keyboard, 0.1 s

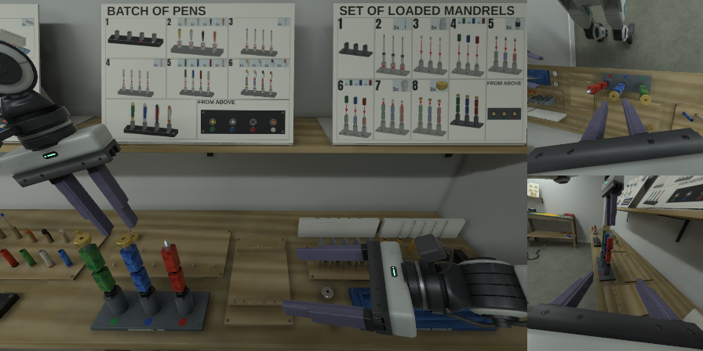R 60 367 259, -89 34 29, 31 0 95, 100. L -260 288 314, 23 97 2, -96 23 -19, 35. Base. Head 4 31. Camera 1367, 0 52 86, 100 0 0

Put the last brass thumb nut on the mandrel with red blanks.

L> a3 f4 w7 k1 q10 l2
